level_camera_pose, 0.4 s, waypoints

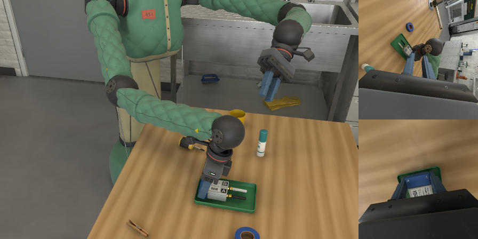R 74 726 767, -25 97 6, 24 0 97, 54. L 244 482 877, -38 58 -72, -71 -69 -18, 20. Camera 747, 0 54 84, 100 0 0
R519681442475597506524500597054 L561620469462558428429431482020

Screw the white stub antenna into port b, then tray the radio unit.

R518682442475597506524500597069
